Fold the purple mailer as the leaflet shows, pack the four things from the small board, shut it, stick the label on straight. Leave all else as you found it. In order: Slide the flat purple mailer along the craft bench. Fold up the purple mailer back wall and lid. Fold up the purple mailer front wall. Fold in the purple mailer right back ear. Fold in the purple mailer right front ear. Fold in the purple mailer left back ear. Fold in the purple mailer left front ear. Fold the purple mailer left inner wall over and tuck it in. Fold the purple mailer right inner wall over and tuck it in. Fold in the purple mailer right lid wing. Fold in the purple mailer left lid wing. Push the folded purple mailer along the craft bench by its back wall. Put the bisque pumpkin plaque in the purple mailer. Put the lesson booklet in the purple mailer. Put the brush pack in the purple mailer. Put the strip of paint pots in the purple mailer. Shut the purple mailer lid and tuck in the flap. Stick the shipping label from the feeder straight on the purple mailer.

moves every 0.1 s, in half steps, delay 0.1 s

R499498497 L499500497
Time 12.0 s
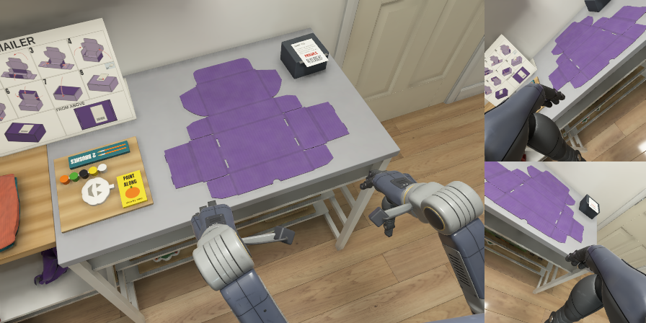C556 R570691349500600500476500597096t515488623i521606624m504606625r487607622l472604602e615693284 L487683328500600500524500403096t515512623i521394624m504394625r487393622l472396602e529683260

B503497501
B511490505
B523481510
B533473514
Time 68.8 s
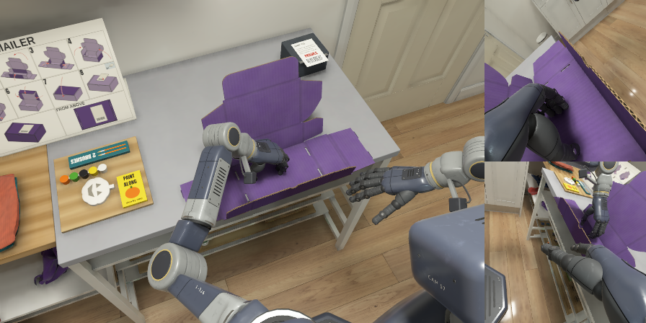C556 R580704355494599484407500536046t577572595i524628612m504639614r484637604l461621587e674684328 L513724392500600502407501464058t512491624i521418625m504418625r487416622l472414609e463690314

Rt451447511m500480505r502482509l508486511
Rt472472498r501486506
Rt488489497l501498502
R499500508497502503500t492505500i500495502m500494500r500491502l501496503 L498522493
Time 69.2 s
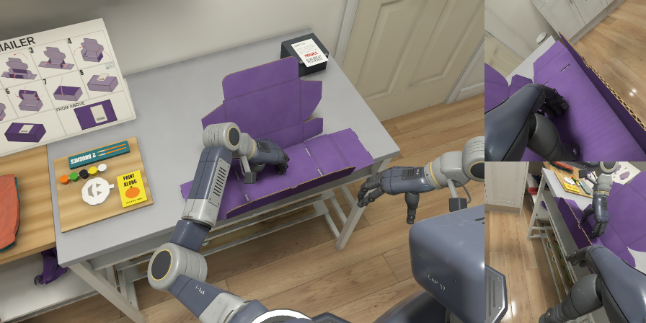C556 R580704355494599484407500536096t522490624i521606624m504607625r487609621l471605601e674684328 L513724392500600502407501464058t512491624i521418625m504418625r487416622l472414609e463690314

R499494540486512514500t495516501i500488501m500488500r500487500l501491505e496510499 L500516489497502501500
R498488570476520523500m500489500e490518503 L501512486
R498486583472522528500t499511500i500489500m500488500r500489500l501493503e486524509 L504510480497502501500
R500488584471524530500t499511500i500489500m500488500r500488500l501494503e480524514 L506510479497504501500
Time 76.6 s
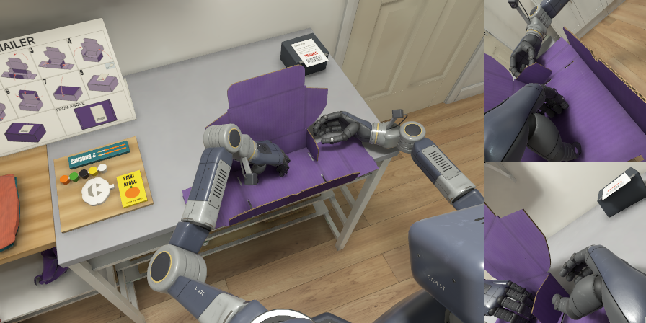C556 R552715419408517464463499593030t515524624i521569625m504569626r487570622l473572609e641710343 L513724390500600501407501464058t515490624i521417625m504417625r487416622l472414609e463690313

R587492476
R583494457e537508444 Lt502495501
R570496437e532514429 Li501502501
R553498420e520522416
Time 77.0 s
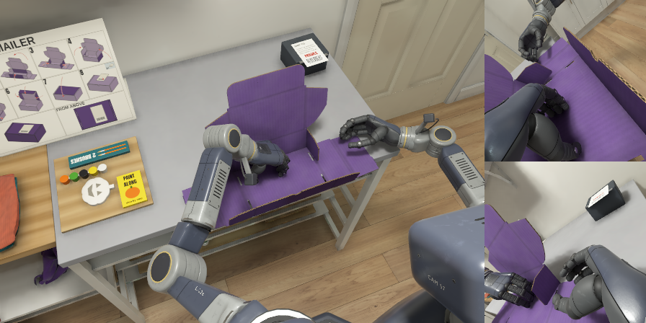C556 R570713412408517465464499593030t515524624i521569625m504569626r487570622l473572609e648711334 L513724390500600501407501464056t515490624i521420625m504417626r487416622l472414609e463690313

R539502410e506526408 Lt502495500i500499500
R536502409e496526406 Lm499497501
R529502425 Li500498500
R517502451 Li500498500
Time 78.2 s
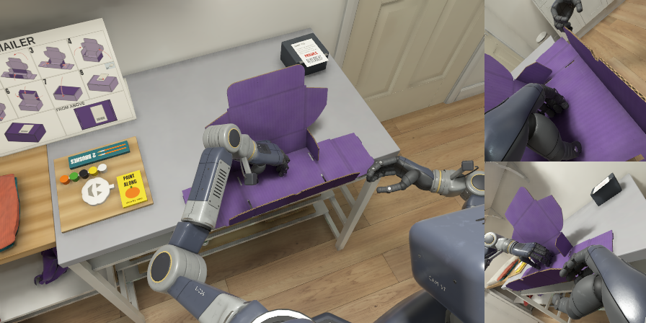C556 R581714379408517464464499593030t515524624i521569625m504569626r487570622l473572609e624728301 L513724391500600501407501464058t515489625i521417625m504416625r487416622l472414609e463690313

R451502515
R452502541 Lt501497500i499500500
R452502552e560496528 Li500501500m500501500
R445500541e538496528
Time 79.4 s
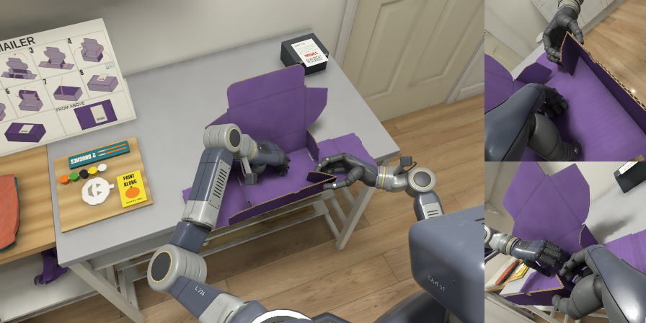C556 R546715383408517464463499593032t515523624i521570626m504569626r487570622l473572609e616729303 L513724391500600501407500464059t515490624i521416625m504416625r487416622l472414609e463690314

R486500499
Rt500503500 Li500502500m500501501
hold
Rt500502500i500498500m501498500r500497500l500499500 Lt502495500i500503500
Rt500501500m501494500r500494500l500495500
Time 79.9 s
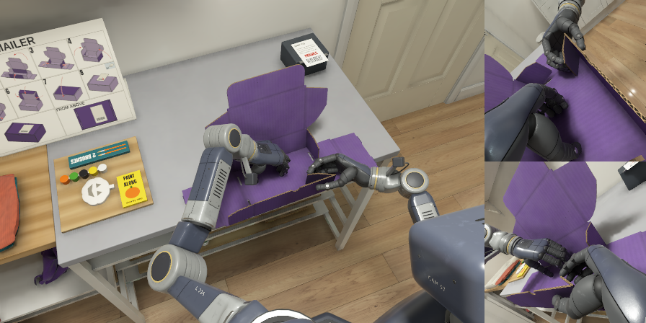C556 R543715382408518464463499593031t515523625i521569626m503569626r487570622l473572609e616729304 L513724391500600501407500464059t515490624i521416625m504417625r487416622l472414609e463690314

R501500498 Lt501495501
R500500494t500501500m500494500r500494500l499495500
R500500494t500506499i500496499m500500499l500495500 Lt501494501i500503501
R502500494t501512497i500494498m500499498l500496500 Lm500501501
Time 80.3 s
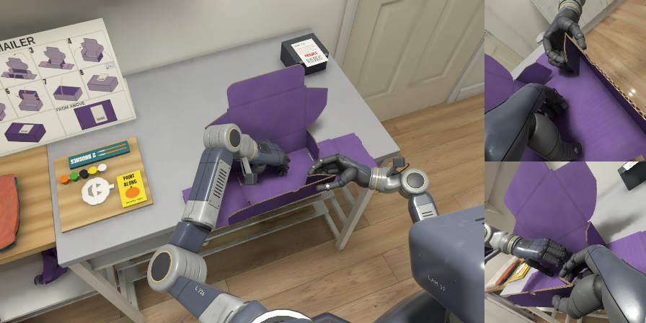C556 R543715382408517464463499593028t515523625i521568626m504565626r487563622l473567609e615729303 L513724391500600501407500464058t515490625i521418625m504416625r487416622l472414609e463690314

R504502495t502517496i500492498m500499498 Li500501500
R503500497t501513497m500498499r500498499
R503500497i500495499m500497500r500497499l500498500 Lt501495500m501501501
R503500497i500495499m500497500
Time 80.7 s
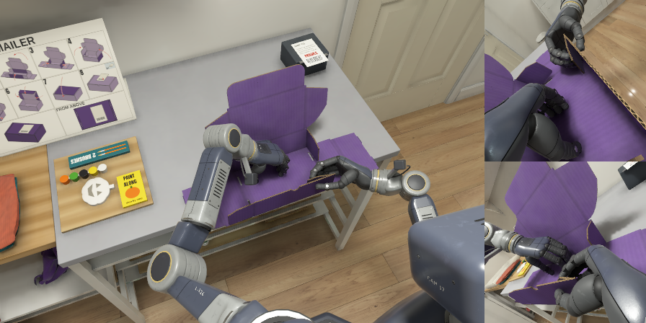C556 R544715380408518464463499593013t516534623i521561624m504563624r487561622l473563609e613729301 L513724391500600501407500464057t515489625i521418626m504416626r487416622l472414609e463690314

Rt500505499i500495499m500497500l500497500 Li501499500
Rt500505499i500495499m500497500r500499500 Lt501495499
Rt500506499l500497500
Ri500495499m500498500 Li500499500
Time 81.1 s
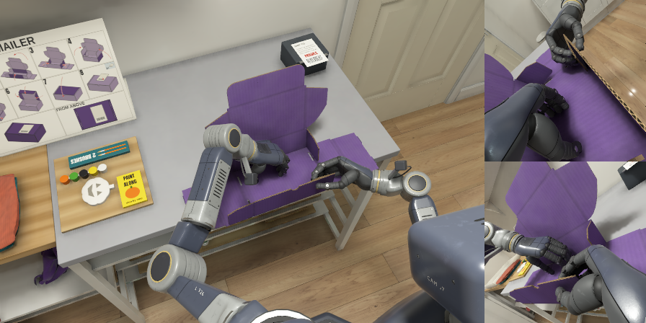C556 R544715380408518464463499593008t516536622i521558624m504559624r487558621l473560609e612729301 L513724391500600501407500464057t516490625i521418625m505416626r487416622l472414609e463690314

Rt500507498m500498500r500499500l500498500 Li499498500m499502501
Rt500508498i500494499m500498500l500498500 Lt500495500
Rm500497499
R497500501t500505499i500496499m500499500
R496500505t500501500i500499500m500500499l500501500
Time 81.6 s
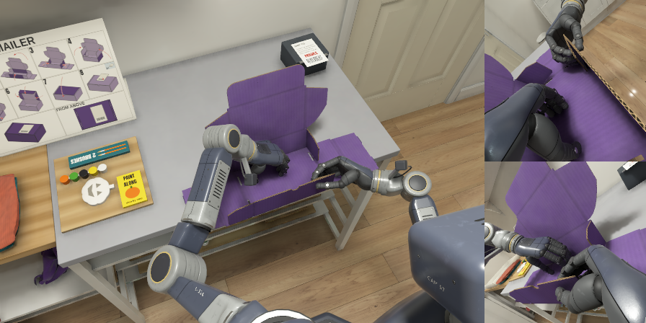C556 R544715380408518464463499593006t515536623i521557625m504557624r487557621l473557609e612729301 L513724391501600501407501464058t515490624i521417625m504416625r487416622l472414609e463690313

R498500510t500499500i500502500m500502500r500502500l500502500 Lm500502500
R506500513t500498499i500503499m500504500r500503500l500504500
R518500515t500497499i500504499m500505500r500505500l500505500 Li501498500
R533500515t500496499i500506500m500508500r500507500l500508500 Lt500495501
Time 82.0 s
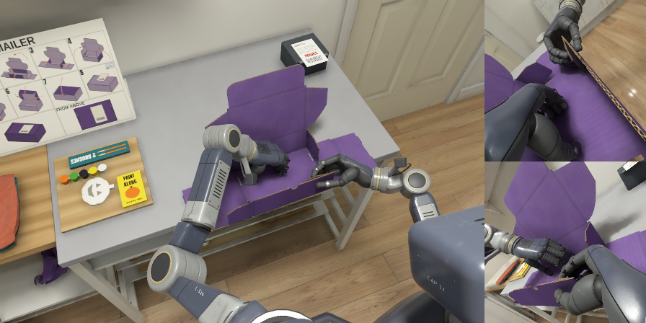C556 R545715382409518464463500593013t515532624i521560624m504560624r487560621l473560609e615729303 L513724391500600501407501464058t515490624i521417625m504416625r487416622l472414609e463690313

R542502512t500494500i500509501m500508501r500509500l500511500 Lm500503501
R546502514t500493501i499508501e520498508
R546500514t500494501m500503501e526496510
R544500515i500501500l499502500e525496512
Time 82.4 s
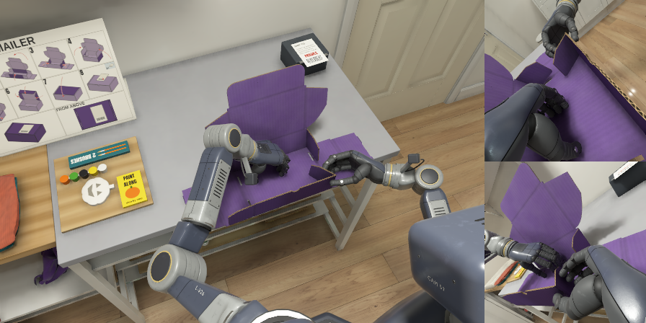C556 R553715385408518464463499593028t515525624i521569625m504568625r487568621l473570609e619729305 L513724391500600501407500464058t515490625i521416625m504416625r487416622l472414609e463690314

R539500515t500500501i500499500r500501500e523496513
R539500515t500502500e525496514
R537500516503496499500e536492523
R532494523516484493500 Li500500501
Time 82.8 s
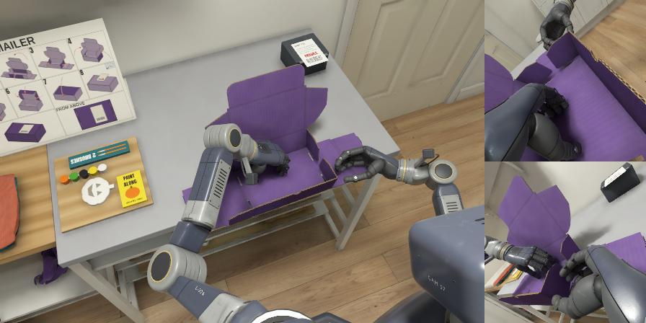C556 R562715388408518464463499593031t515523625i521569625m504569625r487570621l472572609e624728308 L513724391500600501407500464058t515490625i521416625m504416625r487416622l472414609e463690314

R527490530528474487500
R523486530534470485500 Lt500495500
R520480527534470485500
R515474523534470485500
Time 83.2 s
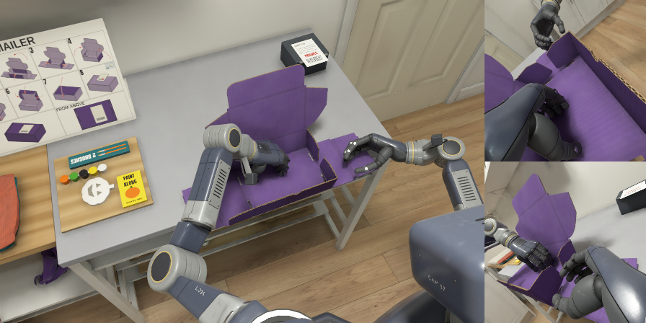C556 R569713394417532454448487584030t515524624i521569625m504569625r487570621l472572609e638721322 L513724391500600501407501464058t515490625i521416626m504417626r487416622l472414609e463690313

R510468519534470485500 L498514493i499500499
R506462513534470485500 L502480484t500494499e489490496
R503458508534470485500 L504442474m500503500
R503454503534468485500 L504412467t500502500m500500499
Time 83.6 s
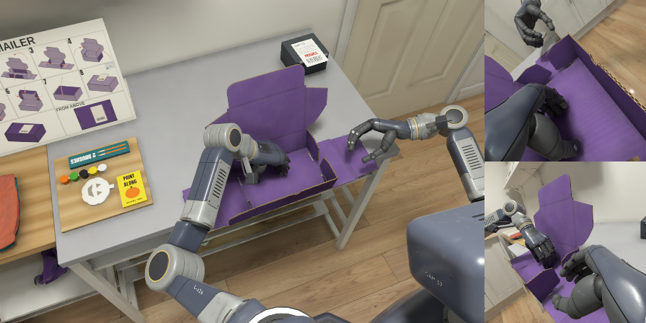C556 R572708398434553447428475565030t515524624i521569625m504569625r487570621l472572609e645711338 L513723390500600500407500464054t515486625i521417625m504418626r487416622l472414609e462690313

R504452501534468485500 L504406461t500505500m500498499
R502466501525478490500 L501434470i501500500
R500486500 L501474487
hold
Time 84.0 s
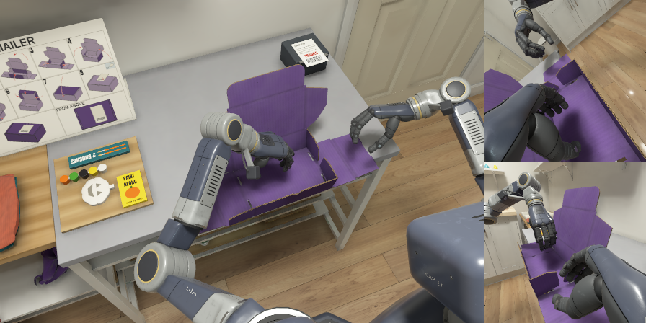C556 R573699399452572450414470541030t515524624i521569625m504569625r487570621l472572609e647700350 L514705383500600500407500464057t515489624i521417625m504417625r487416622l472414609e458684313

R501502498500500500500
Re506494502 L499500497
hold
R499498497
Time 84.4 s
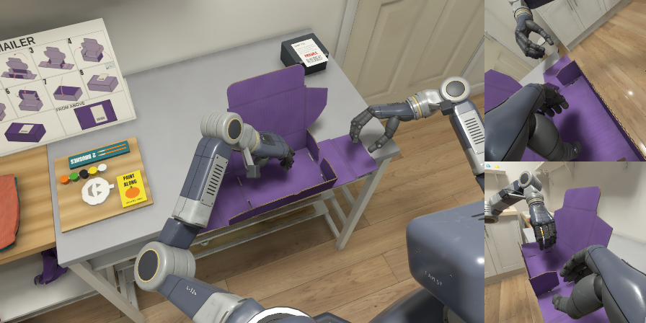C556 R573699399452572450414470540030t515524624i521569625m504569625r487570621l472572609e647700350 L514705383500600500407500464058t515489624i521417625m504417625r487416622l472414609e458684313

hold
R501498498 L499496497
R500488500508492495500 L500476489
R501478503518484492500 L501456481
R499482502514486492500 L500464483
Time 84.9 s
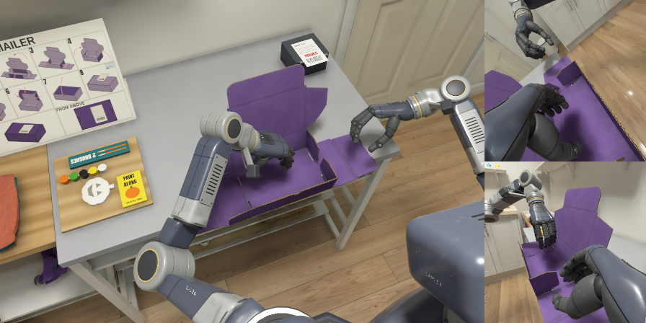C556 R573698400454573450412470538030t515524624i521569625m504569625r487570621l472572609e648698351 L514703382500600500407500464058t515489624i521417625m504417625r487416622l472414609e458683313

hold
hold
hold
hold
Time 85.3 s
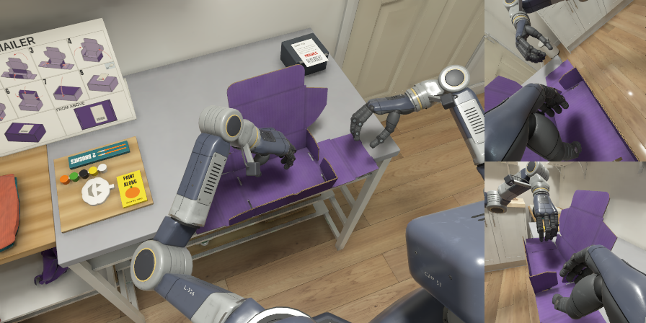C556 R574696400459578452409471530030t515524624i521569625m504569625r487570621l472572609e647695355 L514699380500600500407500464058t515489624i521417625m504417625r487416622l472414609e457682313

hold
R500498496
R500498494502500501500
hold
R501498498
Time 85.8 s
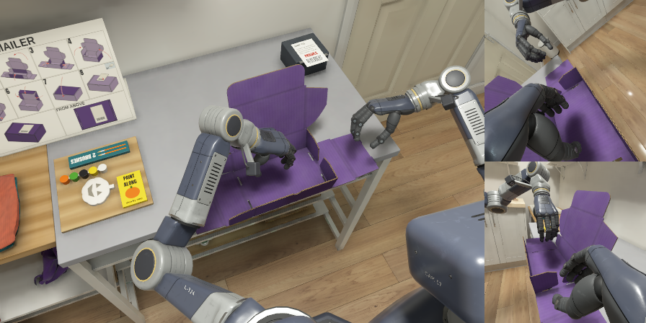C556 R574696400459578453409471530030t515524624i521569625m504569625r487570621l472572609e648695354 L514699380500600500407500464058t515489624i521417625m504417625r487416622l472414609e457682313

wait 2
Ri500501500m500501500
Rt499493502i501510502m500505501r500496499l500499500
Rt499480502i501519502m500517502r501480487l503488496
Rt500470500i502529500m501528501r502473469l506472482
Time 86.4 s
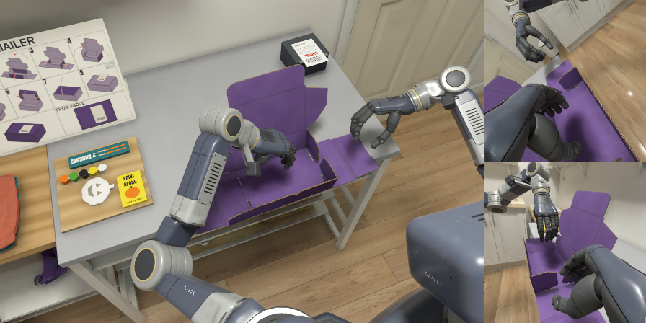C556 R574696400459578453409471530033t515523625i521572626m504570626r487569621l472572609e648695354 L514699380500600500407500464058t515489624i521417625m504417625r487416622l472414609e457682313

Rt500472497i502526497m502530499r503476454l506470464
Rm502521498r502491464l504481459
Rt500492498i501506498r501498481l501495470
hold
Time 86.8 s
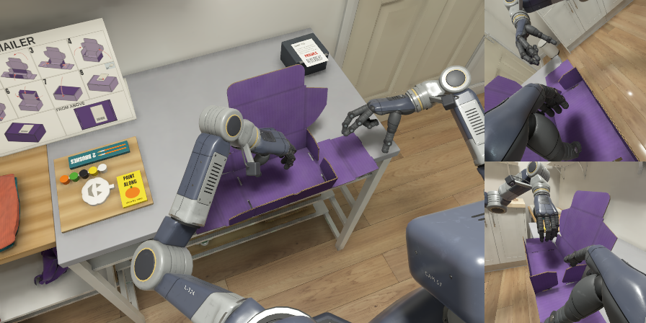C556 R574696400459578453409471530096t515490624i523602626m506605626r490540573l479538568e648695354 L514699380500600500407500464058t515489624i521417625m504417625r487416622l472414609e457682313

Rr500500495
R489498496505496498500t500511501i500494500m500493500l500500498 L489498496498494493500t500492500i500508500m500507500r500508500l500507500
R469498492516486493500i500489500m500488500l500500499 L468494490491480479500t500487500i500513500m500512500r500512500l500511500
R451498487524478488500t500514501i500489500m500489500 L451492487486470469500t500488500i500512500m500512500r500512500l500510500
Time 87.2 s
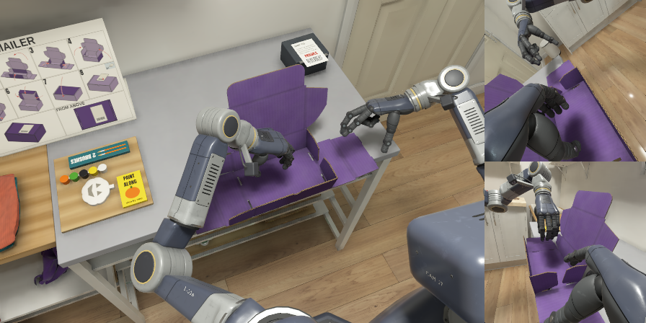C556 R573696400460579453409471529096t515490624i523602625m506605626r490540567l479539560e647695355 L513699380502600499407501462055t515488624i521418625m504418625r487418622l473416610e457682312

R446496485528474487500t500512500i500490500m500488500 L446494485486468464500t500497500i500501500m500501500r500505500
R448498486528474487500t500511500i500495500m500488500e475468535 L446494485486468464500t501485497i499507499m500503499r500503500l500504500e488530453
R449498487528474487500t500505500i500496500m500494500 L448494484485468466500t500498500i500502500m500503500
R449498489528474489500t500503500i500496500m500495500 L448494484485470466500t501490498i500507499m500505499
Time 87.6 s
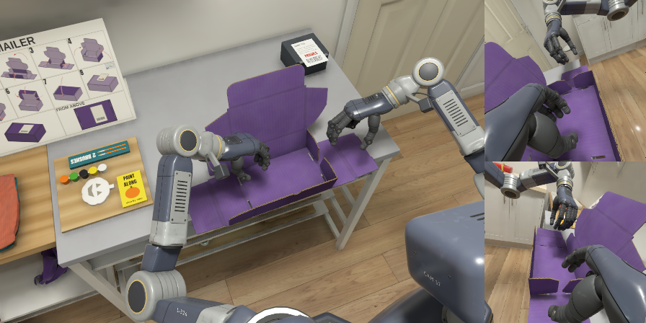C556 R562697398477591466403477503063t515509624i523588626m506587626r490540567l479539560e642689362 L502697377531595492424520438028t515472623i521430625m504428625r487429622l472427610e454690302

R448498486528476489500t500501500i501500500m500499500 L448494484483470466500t499505502i500499501m500501501
R449498487528476487500t500506500i500499500m500497500r500500498l500500499 L448496486483468466500
R449498487528476487500t500501500m500499500r500500499l501500500 L449498487485468466500m500500501
R451502487528474489500t500506500i500496500m500496499r500500499l500500499 L452500490485468466500t500502500
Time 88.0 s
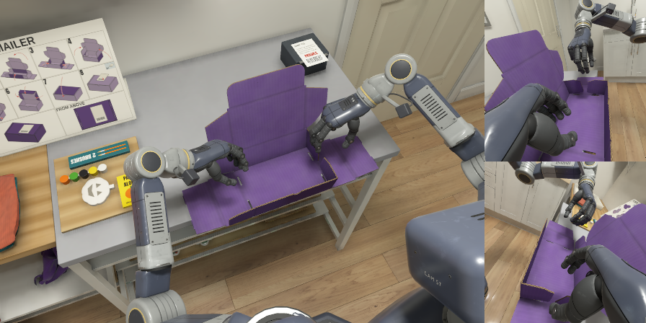C556 R551697396491598483403488481058t515512624i524586626m506584626r490540566l479539559e635683369 L491696374557582492447528420029t515474625i521431626m504430625r487430622l472428610e454697292

R454508486528474489500t500498500i500498500m500500499r500500501l500500501e463470524 L453504494485468466500
R449518487521480491500 L454508502485470466500
R442534488510492495500m500502501 L455512506485470466500e509520476
R442552490 L455516510485468466500e511520477
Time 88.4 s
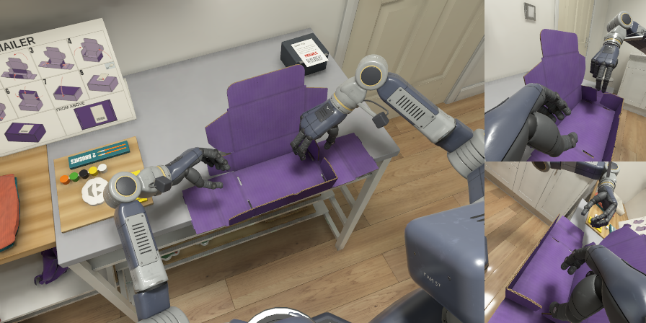C556 R541699394500600499407499464056t515512625i524583626m506583625r490540566l479539560e626678374 L483696374575566498472529408029t515475624i521431626m504431626r487430622l472428610e457704285

R451566494 L456518513486468464500e515522482
R467574502 L458520514485468466500
R484580509 L458520514485468466500
R494572510 L460518514485468466500
